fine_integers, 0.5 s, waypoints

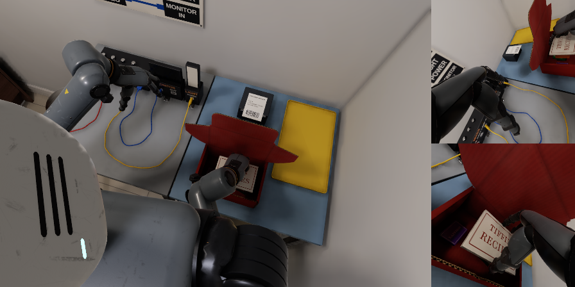R 351 -219 103, -2 -24 -97, 97 -25 4, 61, tips 16 -6 123, 28 99 125, 6 45 63, -13 42 57. L 481 107 273, -6 7 -100, -68 73 9, 96, tips 17 13 122, 29 -106 123, 6 -107 125, -18 -107 121. Base. Camera 54 -155 950, 42 2 -91, 14 -99 4
35109,-21949,10292,23375,18063,-2470,6144,1552,-582,12305,2838,9920,12490,560,4503,6308,-1349,4217,5676,48130,10728,27306,11385,-28942,-1283,9600,1692,1274,12193,2906,-10604,12347,560,-10699,12457,-1799,-10696,12102,0,0,0

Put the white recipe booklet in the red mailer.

35124,-21960,6539,23371,18068,-2451,4658,1795,1340,12507,2650,8028,12719,560,4506,6300,-1328,4140,5729,48137,10726,27290,11385,-28943,-1289,9600,1684,1263,12196,2906,-10598,12349,560,-10690,12459,-1799,-10703,12099,30,-11,7
